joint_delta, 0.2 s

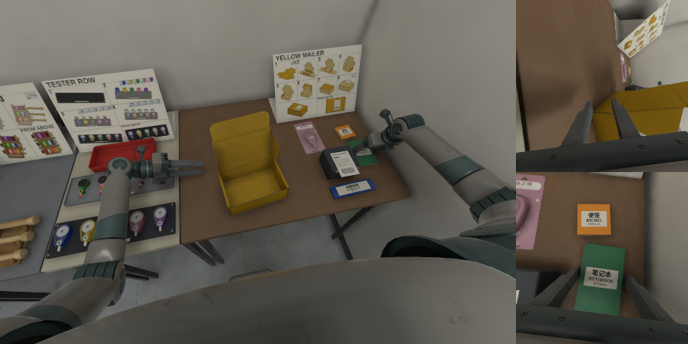R joints 14 55 -20 80 55 -62 8, 583 -603 20, 34 -2 -94, -7 -100 0, 100. L joints 19 17 -7 78 82 -82 9, 607 120 75, 13 -90 -43, 6 -42 90, 40. Torso joints 903. Base. Head -12 58. Camera 122 -16 763, 52 -11 -85, -21 -98 0

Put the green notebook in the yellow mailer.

R501500500497501500498496 B500500500
